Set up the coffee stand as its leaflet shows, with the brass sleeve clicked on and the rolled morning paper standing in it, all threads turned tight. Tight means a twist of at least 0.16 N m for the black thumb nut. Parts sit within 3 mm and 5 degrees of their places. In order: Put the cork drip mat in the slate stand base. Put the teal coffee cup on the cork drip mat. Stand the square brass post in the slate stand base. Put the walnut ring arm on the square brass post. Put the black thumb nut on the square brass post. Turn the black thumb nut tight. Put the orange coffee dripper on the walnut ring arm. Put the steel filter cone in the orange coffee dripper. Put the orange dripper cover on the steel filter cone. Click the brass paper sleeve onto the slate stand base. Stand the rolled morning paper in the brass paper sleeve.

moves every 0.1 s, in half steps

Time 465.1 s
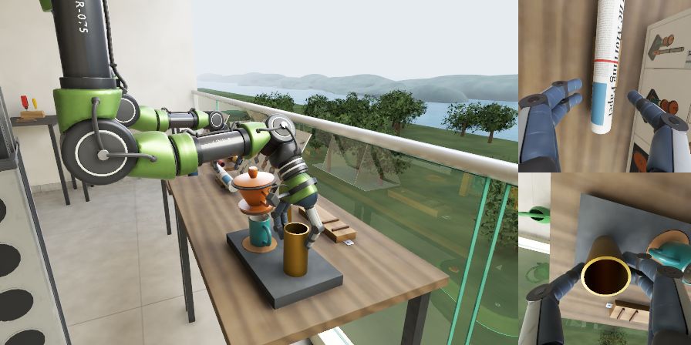C518 R518589402500600501430499572048t500468645i512533646m488533646e434528367 L461596559489596526592500539065t500542645i512460646m488460646e392525477

R498494498
R498492500
R498492500
hold
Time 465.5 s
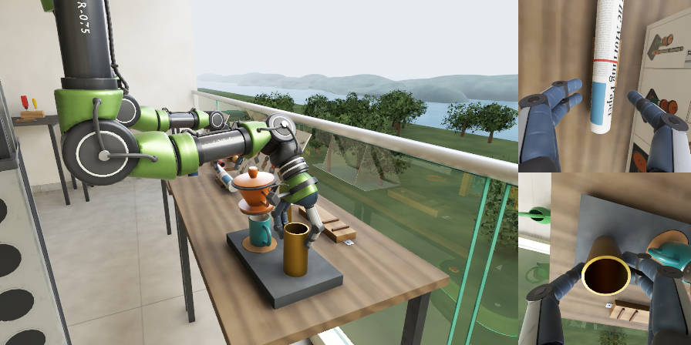C518 R518589402499600501430499572048t500468645i512533647m488533646e434528367 L462596559489596526592500539065t500542645i512460646m488460646e392525477

hold
hold
R498494500t500513497i500490498m500490498 L496512498
R498496500t500501500i500499500m500499500 L496526498
Rt500499500i500501500m500501500 L496544498
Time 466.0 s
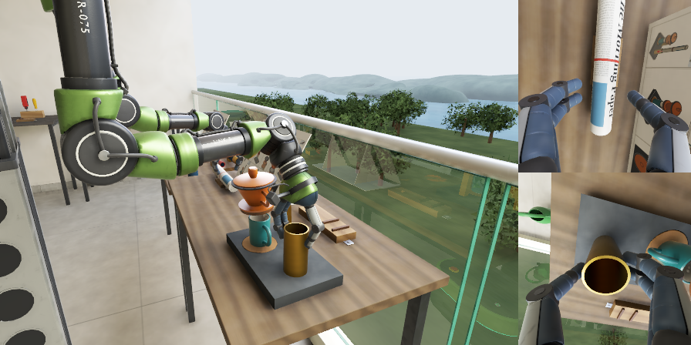C518 R518589402499600501430499572051t500466645i512534647m488534647e434528366 L461598558489596526592500539065t500542645i512460646m488460646e392525477

R498494500t500498500i500503500m500503500 L496552500
R498494498t500497500i500504500m500504500 L498552500
R498492498t500492500i500508500m500508500 L498546500
R498486498t500488500i500510500m500509500 L500538498
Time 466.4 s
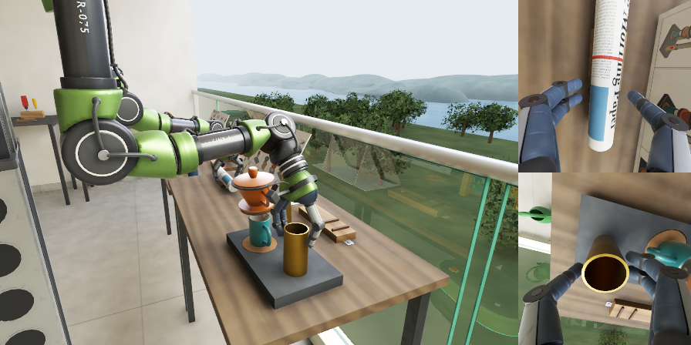C518 R518588403500600501430499572063t500460645i512540647m488540647e434528367 L461606559489596526592500539065t500542645i512460646m488460646e393524479

R498474498t500491500 L498530498
R498458498m500504500 L498518498
R500446496
R511432483500508500500
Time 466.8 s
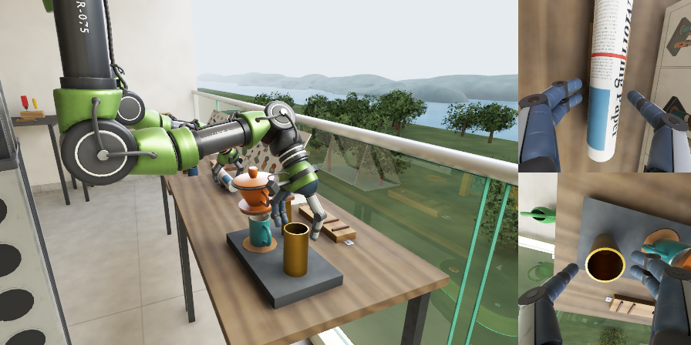C518 R518581402500600501430499572075t500453645i512545647m488545647e434528366 L461609559489596526592500539065t500542645i512460646m488460646e394523480

R525426464500518500500
R549434438500534500500
R569452412500546500500
R584472395500558500500
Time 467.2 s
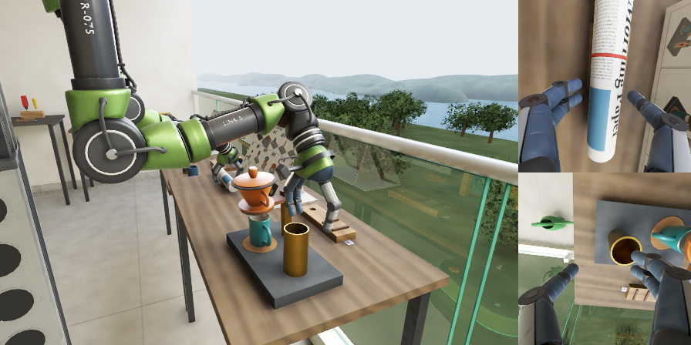C518 R526572393500600502444499583075t500453645i512545647m488545647e437528369 L461609559489596526592500539065t500542645i512460646m488460646e394523480

R591488384498566500500
R595498382498574500500 L500498498
R595504380498578500500
R593510380498580500500
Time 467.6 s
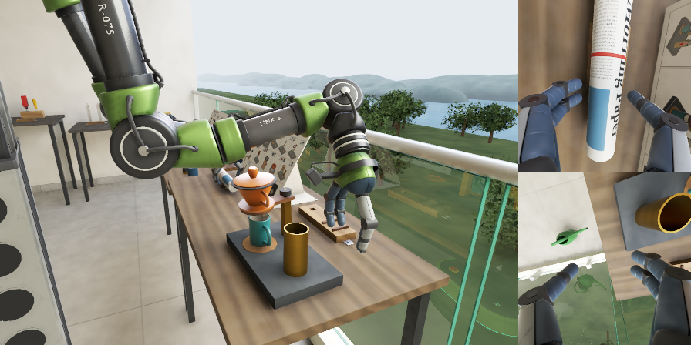C518 R541572375500600502480498598075t500453645i512545647m488545647e451527373 L461609558489596526592500539065t500542645i512460646m488460646e394523480

R593514380498580500500
R593516382498578500500
R593518382498576500500
R589522386498570500500
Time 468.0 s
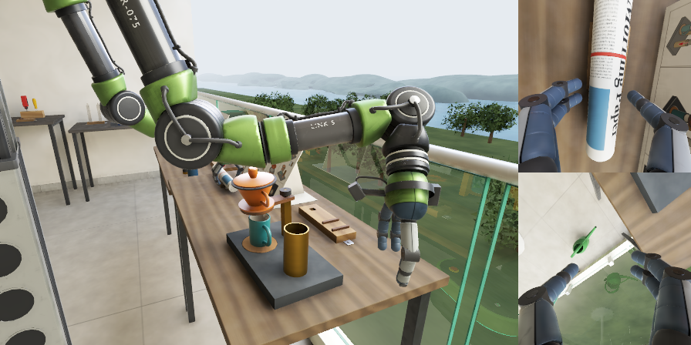C518 R556575357500600501522499597075t500453645i512545647m488545647e470523372 L461609558489596526592500539065t500542645i512460646m488460646e394524480

R584524393498562500500
R571526408498548500500
R556526423498536500500
R540528445498526498500
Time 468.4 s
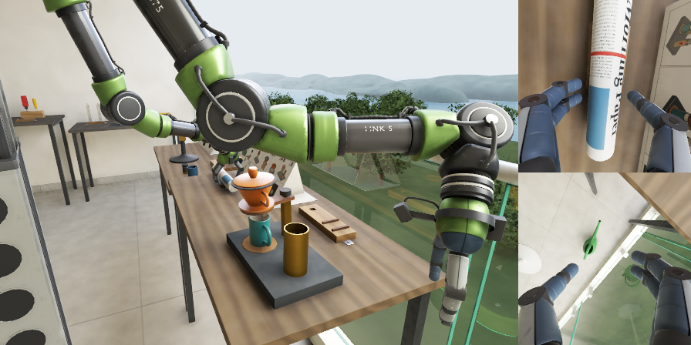C518 R567579343499600501547500588075t500453645i512545647m488545647e488515366 L461609558489596526592500539065t500542645i512460646m488460646e394524480

R527526462498518498500
R514520479
R505510490
hold
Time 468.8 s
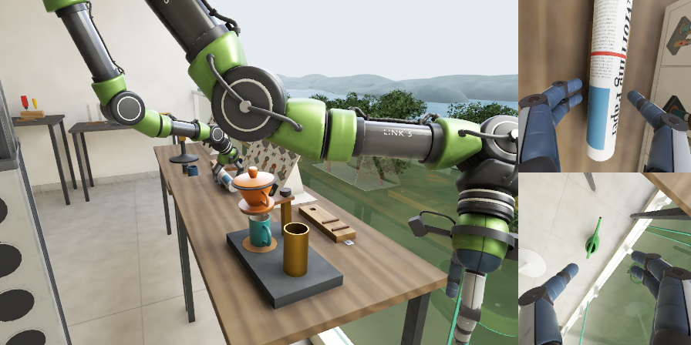C518 R570583339500600500552500585075t500453645i512545647m488545647e494511364 L461609558489596526592500539065t500542645i512460646m488460646e394524480

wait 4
L496500502
R498496502500502500500
hold
hold
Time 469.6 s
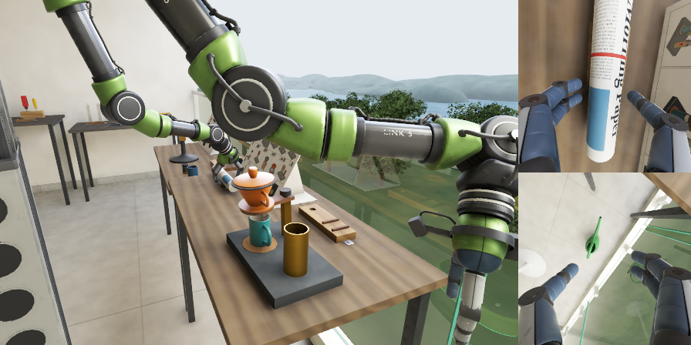C518 R570583339500600500553500585075t500453645i512545647m488545647e495510364 L461609559489596526592500539065t500542645i512460646m488460646e394523480

hold
Lt500496500i500504500m500504500
Lt500495500i500505500m500505500
Lt500495500i500505500m500505500
Lt500495500i500505500m500505500
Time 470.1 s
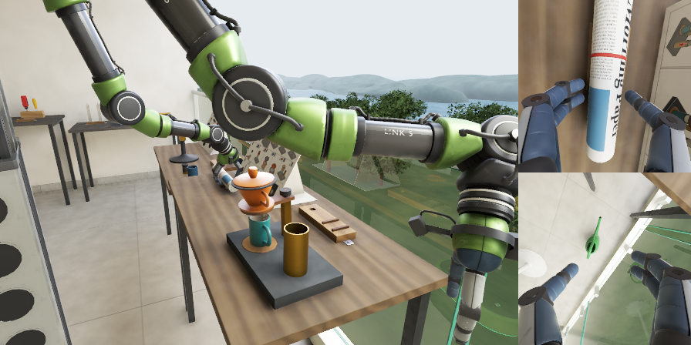C518 R570583339500600500553500585075t500453645i512545647m488545647e495510364 L461609559489596526592500539057t500537645i512464646m488464646e394523480

Lt500495500i500505500m500505500
Lt500495500i500505500m500505500
Lt500495500i500505500m500505500
Lt500495500i500505500m500505500
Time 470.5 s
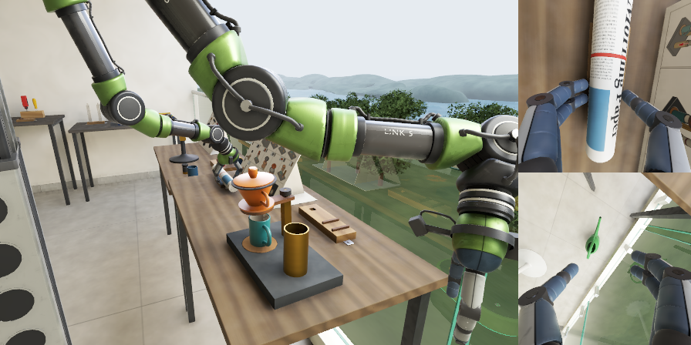C518 R570583339500600500553500585075t500453645i512545647m488545647e495510364 L461609559489596526592500539045t500532645i512470646m488469646e394523480

Lt500496500i500505500m500505500
Lt500501500i500501500m500505500
Lt500496499i500503499m500503499
Lt500486496i500510497m500509497
Lt500476492i500517495m500516495
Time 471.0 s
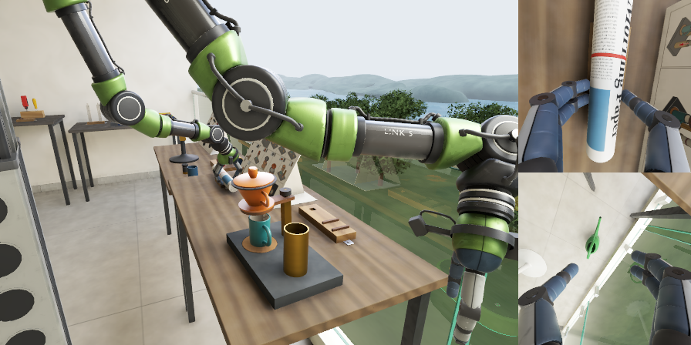C518 R570583339500600500553500585075t500453645i512545647m488545647e495510364 L461609559489596526592500539040t500530645i512472646m488473646e394523480

Lt500475491i500518495m500518495
Lt500477492i500519495m500519495
L498488500i500520495
L496476500
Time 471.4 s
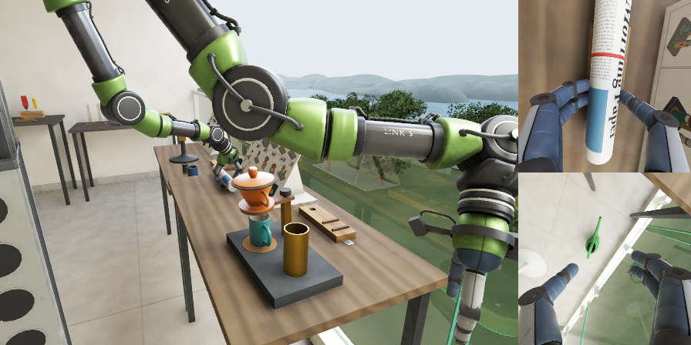C518 R570583339500600500553500585075t500453645i512545647m488545647e495510364 L461609559489596526592500539036t500526644i512473646m488474646e394524480

L496460500500506496500m500519494
L492450501497512492500
L488438501497526486500
L482430499496540480500
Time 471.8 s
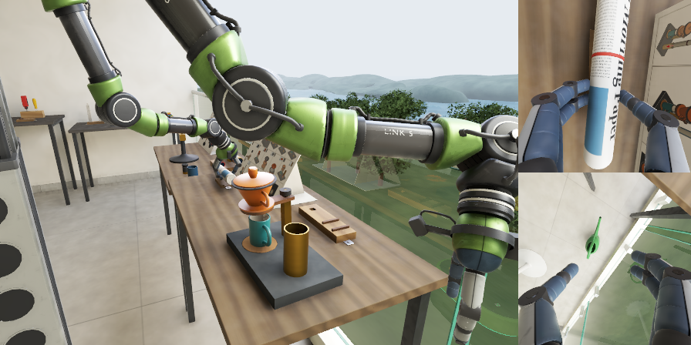C518 R570583339500600500553500585075t500453645i512545647m488545647e495510364 L461603559494597525594498533036t500526644i512473647m488474646e391525477

L482420497496554476500
L481414491496566472500
L485412483498572472500
L488414477500576472500
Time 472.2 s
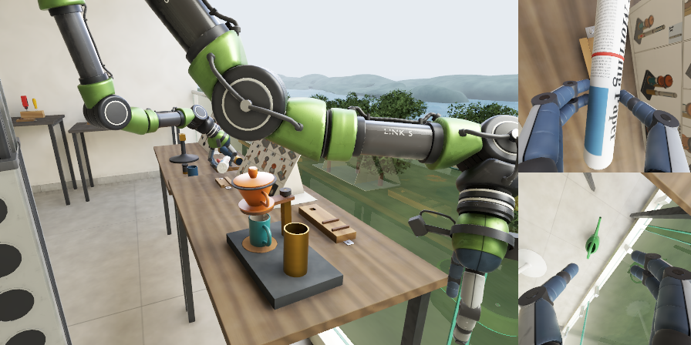C518 R570583339500600500553500585075t500453645i512545647m488545647e495510364 L458590557514597521599485503036t500526644i512473647m488474646e385526474

L489420469502578476500
L491424463504580478500
L492430456507580481500
L496434452509580485500
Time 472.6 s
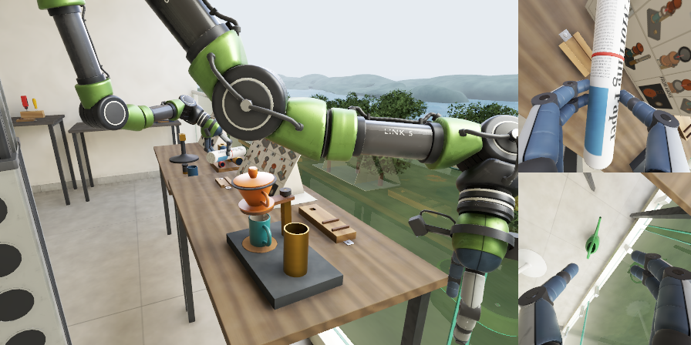C518 R570583339500600500553500585075t500453645i512545647m488545647e495510364 L458578552533593513589474462036t500526644i512473647m488474646e383526475

L502442450513580489500
L508450447517580493500
L516460445520578494500
L524468444524578498500
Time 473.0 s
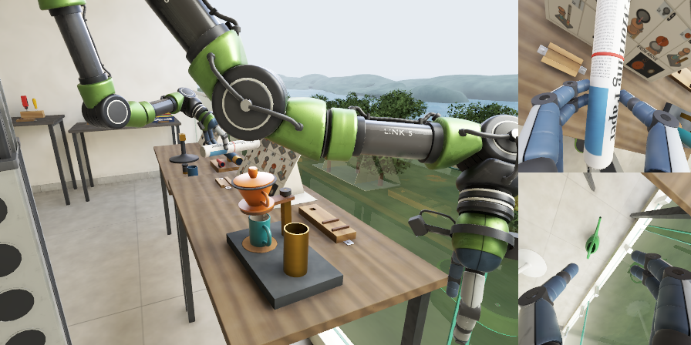C518 R570582339500600500553500585075t500453645i512545647m488545647e495510364 L459570544542591505564475427036t500526644i512473647m488474646e384526477

L533476441530576500500t500479493i500520493
L539482439534574501500
L545488434540570503500
L551490432545566504500
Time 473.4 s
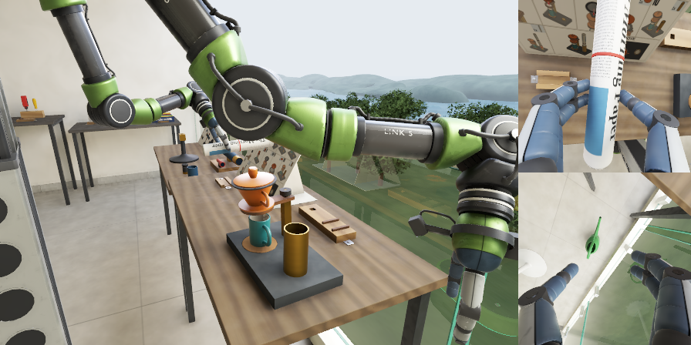C518 R570583339500600500553500585075t500453645i512545647m488545647e495510364 L465567534543590504529490405036t500527644i512473647m488474646e387525478

L552494430549562506500
L554492429553560508500
L550490430555558510500
L548486430557554509500
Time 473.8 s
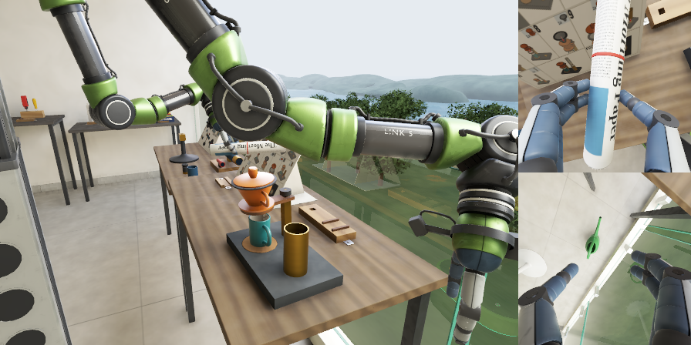C518 R570583339500600500553500585075t500453645i512545647m488545647e495510364 L474566524542589515496518402036t500527644i512473647m488474646e389526473

L545482432559552511500
L543476432561550513500
L539470433563548513500
L535466433563546513500
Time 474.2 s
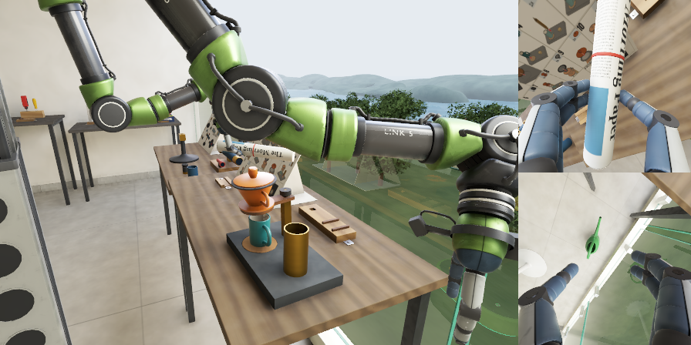C518 R570583339500600500553500585075t500453645i512545647m488545647e495510364 L481563514542585532468547418036t500527644i512473647m488474646e390526468

L533462433565544513500
R496498500 L529460437561542513500
L520468454547530510500
hold
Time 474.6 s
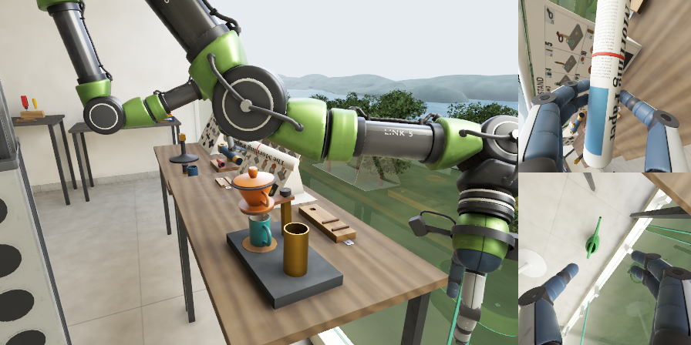C518 R570583339500600500553500585075t500453645i512545647m488545647e495510364 L487557504546575548448567446036t500527644i512474646m488474646e390527464

hold
hold
hold
hold
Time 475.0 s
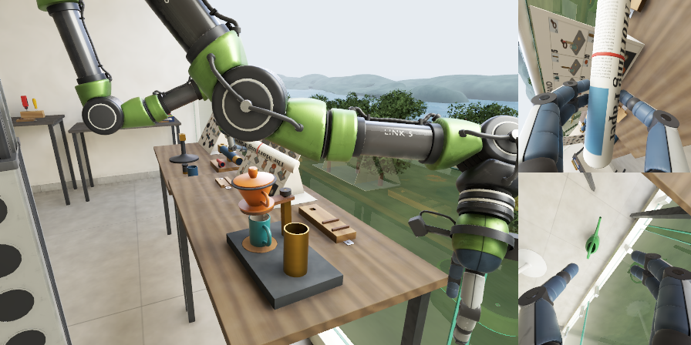C518 R570583339500600500553500585075t500453645i512545647m488545647e495510364 L487557503546573551446569451036t500527644i512474646m488474646e390527463

L504482478520512502500
L513466457541524507500
L517450438559534509500
L518440430567538511500
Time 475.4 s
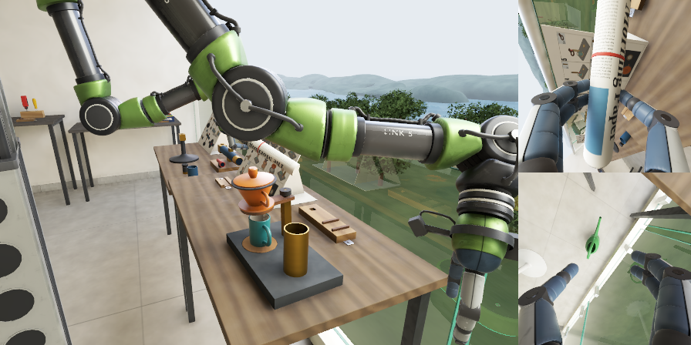C518 R570583339500600500553500585075t500453645i512545647m488545647e495510364 L489553499549565558440573468036t500527644i512474646m488474646e389527461

L518434424569540510500
L518428420569540508500
L515422414569538508500
L513416409571538506500
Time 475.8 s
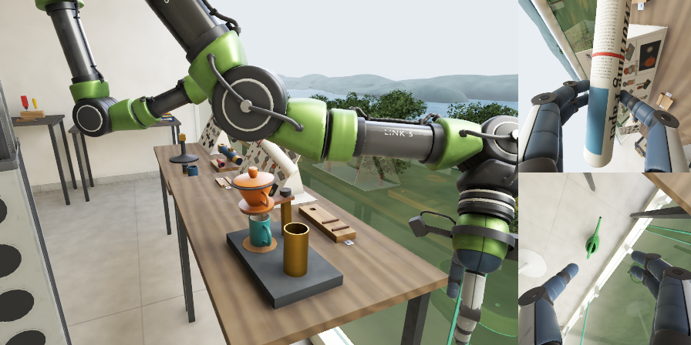C518 R570583339500600500553500585075t500453645i512545647m488545647e495510364 L493542487560545567433574510036t500527644i512474646m488474646e388527458

L510412403569538506500
L507408395567538507500
L505408391563538507500
L503408387559536507500t500480494
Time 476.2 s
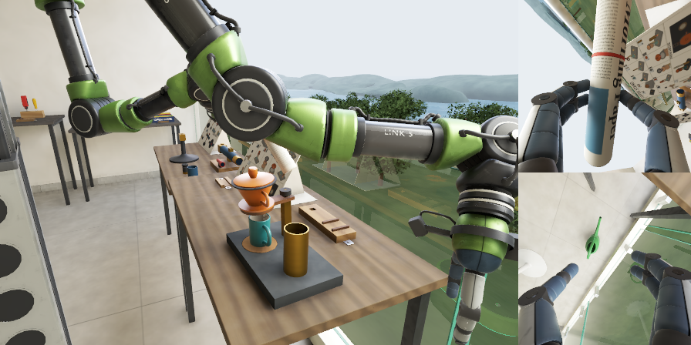C518 R570583339500600500553500585075t500453645i512545647m488545647e495510364 L495528471572524565436560549036t500527644i512474646m488474646e387527454

L503414383553534508500
L502418379549532510500
L502428373545530510500
L503438369541530513500
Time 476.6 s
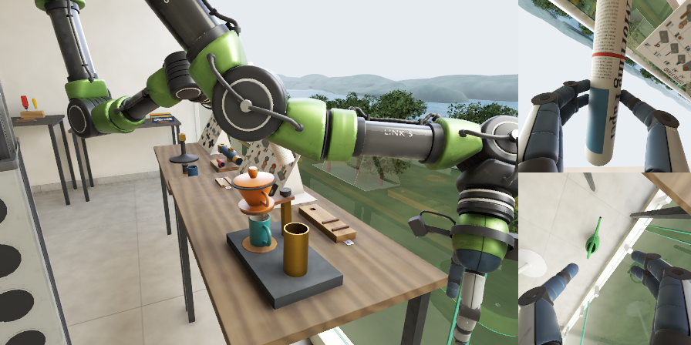C518 R570583339500600500553500585075t500453645i512545647m488545647e495510364 L496515452582511556445539573036t500527644i512474646m488474646e389526450

L507452365537532513500
L511468363535536515500
L521490364532540517500
L531514369530546518500
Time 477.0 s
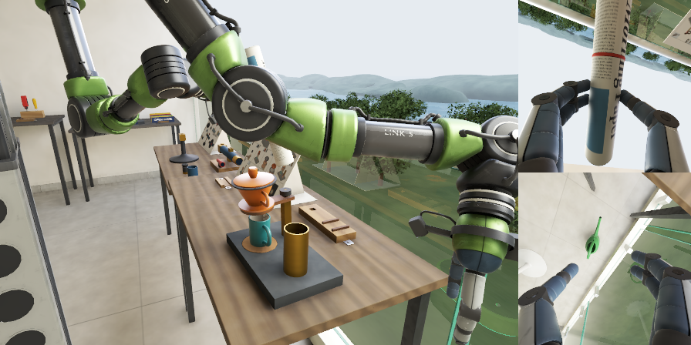C518 R570583339500600500553500585075t500453645i512545647m488545647e495510364 L499509430590509542457519588036t500527644i512474646m488474646e392525444

L544538380526550518500
L552560393522554520500
L553574411516554521500
L553580431512550519500
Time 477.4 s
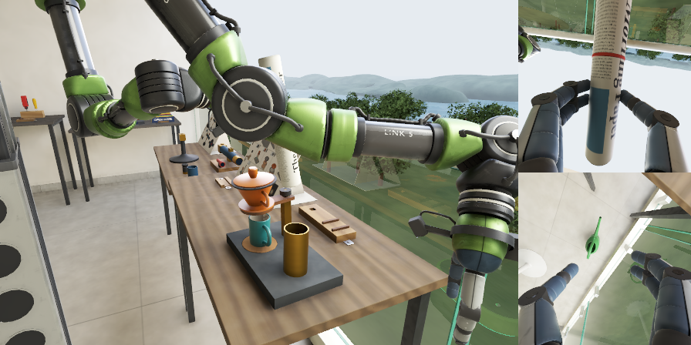C518 R570583339500600500553500585075t500453645i512545647m488545647e495510364 L507516412597515518481504598036t500527644i512474646m488475646e393524442

L546576452507542517500
L539568467503534516500
L530554479501526514500
L523544488499520510500
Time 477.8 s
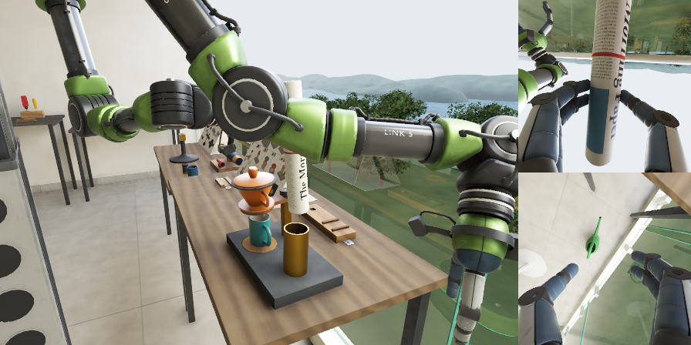C518 R570583339500600500553500585075t500453645i512545647m488545647e495510364 L514528405597524499501499600036t500527644i512474646m488475646e394525443

L515534493499514508500
L508528495
L502518498
hold
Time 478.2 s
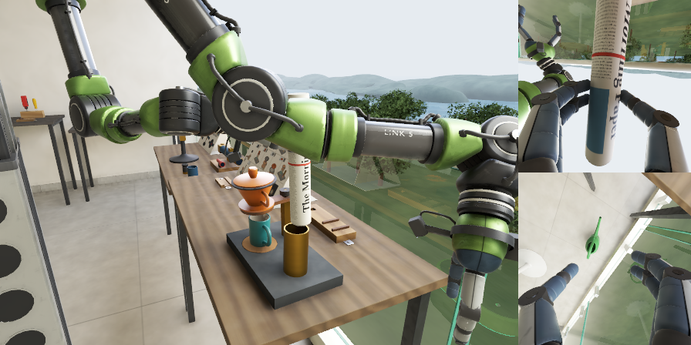C518 R570583339500600500553500585075t500453645i512545647m488545647e495510364 L517533403596527493507500600036t500527644i512474646m488475646e394525443

hold
hold
hold
hold
L498500500500500506500
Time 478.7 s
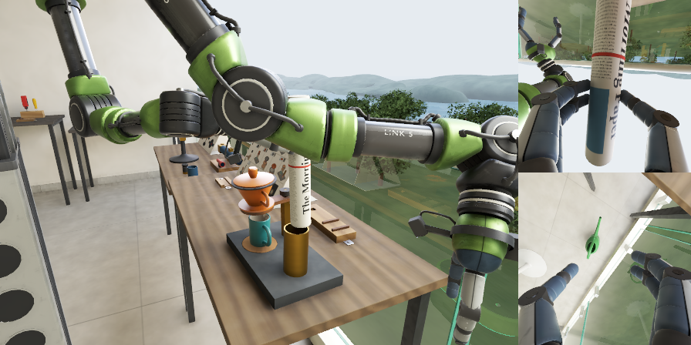C518 R570583339500600500553500585075t500453645i512545647m488545647e495510364 L517534403596528493507500600036t500527644i512474646m488475646e394525443

L498502498499500510500
L498506498499500510500
L496510498
L496512500
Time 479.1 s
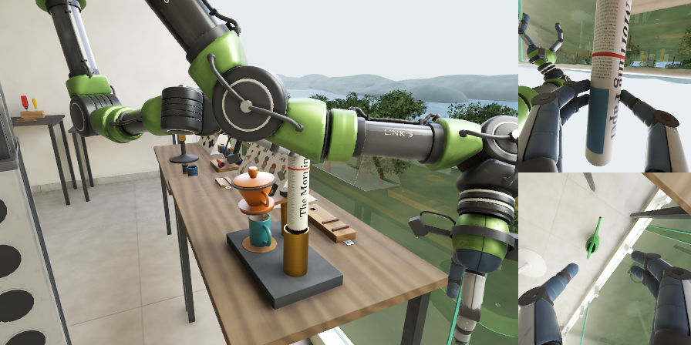C518 R570583339500600500553500585075t500453645i512545647m488545647e495510364 L517535403594532493507501600036t500527644i512474646m488475646e395524443

L496512500
L496512500
L496512500
L496512500
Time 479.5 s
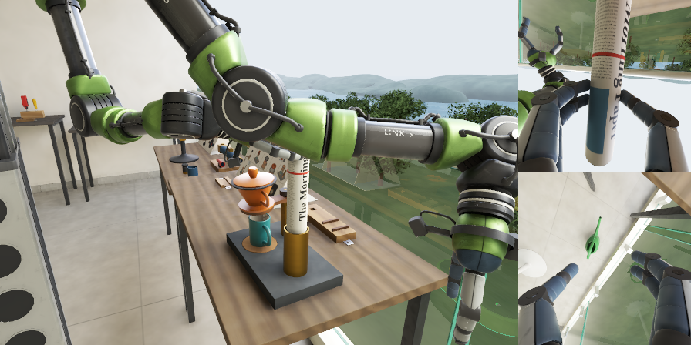C518 R570583339500600500553500585075t500453645i512545647m488545647e495510364 L517537403594532493507501600036t500527644i512474646m488475646e395524443

L496510500
L496508500
Lt500479494i500520493
hold
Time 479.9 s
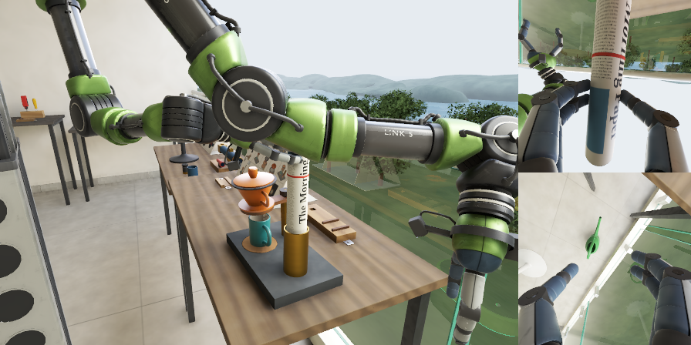C518 R570583339500600500553500585075t500453645i512545647m488545647e495510364 L517539403594532493507501600036t500528644i512474646m488475646e395524443

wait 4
L496496500
hold
hold
hold
L496512500
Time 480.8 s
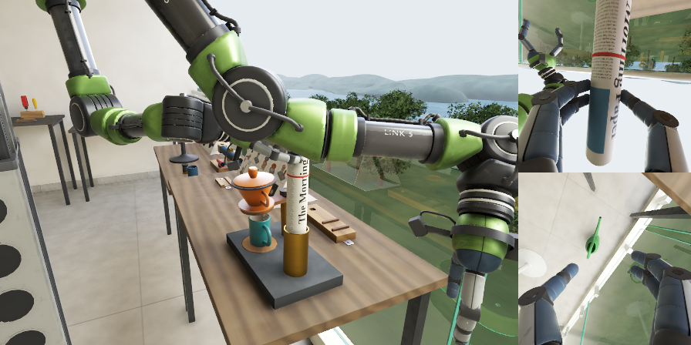C518 R570583339500600500553500585075t500453645i512545647m488545647e495510364 L517539403594532493507501600036t500528645i512474646m488475646e394524443

L496528500
L496550500
L498564500
L498570500
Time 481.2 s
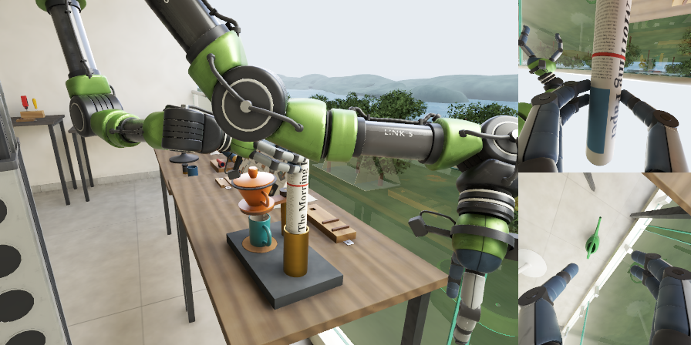C518 R570583339500600500553500585075t500453645i512545647m488545647e495510364 L517545403594532493507501600036t500528645i512474646m488475646e394524443

L496568500
L496560500
L496552500
L496540500
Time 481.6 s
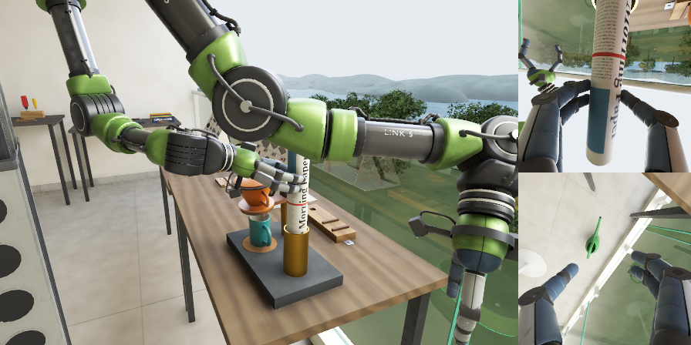C518 R570583339500600500553500585075t500453645i512545647m488545647e495510364 L517555403594532493507501600036t500528645i512474646m488475646e395524442

L496532500
L496524502
L496518502
L496510502502500500500
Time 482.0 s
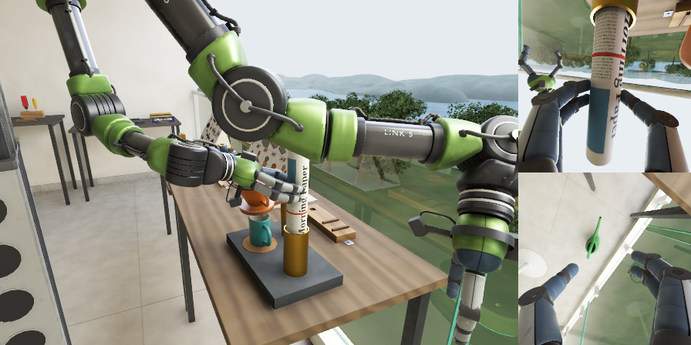C518 R570583339500600500553500585075t500453645i512545647m488545647e495510364 L517560403594532493507501600036t500528645i512474646m488475646e396524442

L496504500
hold
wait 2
L498500500t500489497i500510497m500509498
L498502500t500499500i500501500m500501500
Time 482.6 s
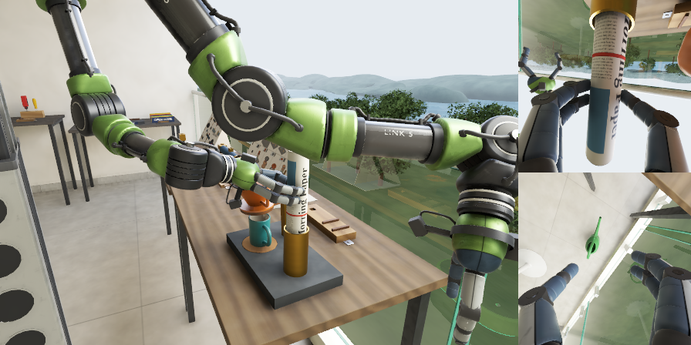C518 R570583339500600500553500585075t500453645i512545647m488545647e495510364 L517561403594532493507500600037t500528645i512474646m488475646e396524442

L498500500t500501500i500499500m500499500
Lt500502500i500498500m500497500
L496498500t500503500i500497500m500497500
L496496500t500507500i500492500m500491500
L488490501t500512500i500487500m500488500
